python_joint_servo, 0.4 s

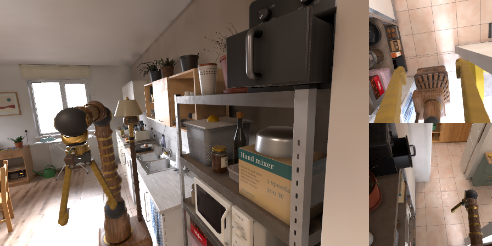R joints 9 6 86 2 88 -9, 682 -91 1341, 1 3 -100, 0 -100 -3, 130. Camera 1350 -17 1724, -90 42 -15, 43 90 -6
arm.servo_j([0.153, 0.096, 1.504, 0.033, 1.537, -0.154])
arm.gripper.move(0.130)

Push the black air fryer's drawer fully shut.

arm.servo_j([0.198, 0.162, 1.332, 0.233, 1.652, -0.180])
arm.gripper.move(0.100)
